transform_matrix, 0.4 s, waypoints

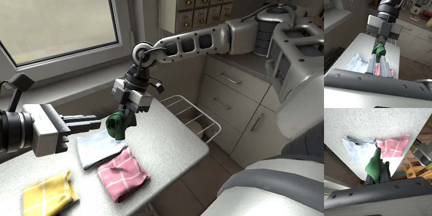R 416 -135 1008, -7 53 -85, -99 -16 -2, 11. L 407 -68 1073, 12 -84 -53, -99 -15 2, 13. Base. Head -37 43. Camera 106 -50 1353, 58 -44 -68, -60 -80 0
right matrix: 0.151 -0.986 -0.066 0.416 -0.833 -0.163 0.529 -0.135 -0.532 -0.024 -0.846 1.008; gripper: 0.011
left matrix: 0.101 -0.988 0.117 0.407 -0.516 -0.152 -0.843 -0.068 0.850 0.024 -0.526 1.073; gripper: 0.013
base: 0.000 0.000 0.000
head: -0.649 0.750

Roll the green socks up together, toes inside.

right matrix: 0.152 -0.986 -0.066 0.416 -0.833 -0.164 0.529 -0.135 -0.532 -0.025 -0.846 1.008; gripper: 0.006
left matrix: 0.101 -0.988 0.115 0.407 -0.517 -0.150 -0.843 -0.065 0.850 0.026 -0.526 1.076
